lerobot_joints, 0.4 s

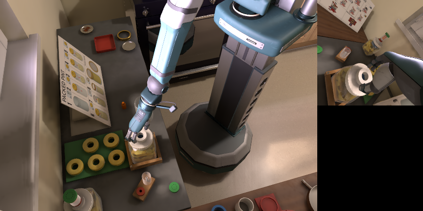R joints -1 60 101 -18 -8, 637 18 962, 1 -9 -100, 99 13 0, 56, tips 15 12 125, 24 82 125, 6 82 125. Torso joints 870. Base. Camera 868 432 1828, -36 -44 -82, -76 65 -2
{"j1.pos": -0.7, "j2.pos": 59.6, "j3.pos": 101.0, "j4.pos": -17.8, "j5.pos": -8.4, "grip.pos": 58, "thumb_x.pos": 15.1, "thumb_y.pos": 11.7, "thumb_z.pos": 124.6, "index_x.pos": 23.5, "index_y.pos": 82.2, "index_z.pos": 125.3, "middle_x.pos": 6.1, "middle_y.pos": 82.5, "middle_z.pos": 125.2, "t1.pos": 870.2, "forward.pos": 0.0, "left.pos": 0.0, "turn_left.pos": 0.0}

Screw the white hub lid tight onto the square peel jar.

{"j1.pos": -1.1, "j2.pos": 61.4, "j3.pos": 100.4, "j4.pos": -19.7, "j5.pos": -13.4, "grip.pos": 58, "thumb_x.pos": 15.3, "thumb_y.pos": 11.7, "thumb_z.pos": 124.6, "index_x.pos": 23.5, "index_y.pos": 82.4, "index_z.pos": 125.3, "middle_x.pos": 6.0, "middle_y.pos": 82.2, "middle_z.pos": 125.2, "t1.pos": 870.3, "forward.pos": 0.0, "left.pos": 0.0, "turn_left.pos": 0.0}
